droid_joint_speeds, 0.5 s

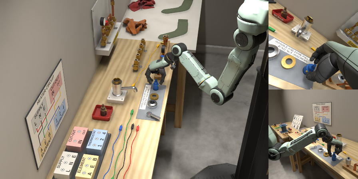R joints 59 9 110 19 -86 -27, 414 -395 64, 0 0 -100, 89 -46 0, 41, tips 20 26 149, 31 86 150, 8 86 149, -13 48 79. Torso joints 696. Base. Camera 866 1448 1471, -14 -78 -61, -98 18 -1

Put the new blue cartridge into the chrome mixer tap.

[0.00, -0.01, -0.01, 0.00, 0.02, -0.01, 0.74, 0.000, 0.015, -0.002, 0.000, -0.012, -0.002, 0.000, -0.008, 0.000, 0.000, 0.000, 0.000, 0.000, 0.000, 0.000, 0.000]
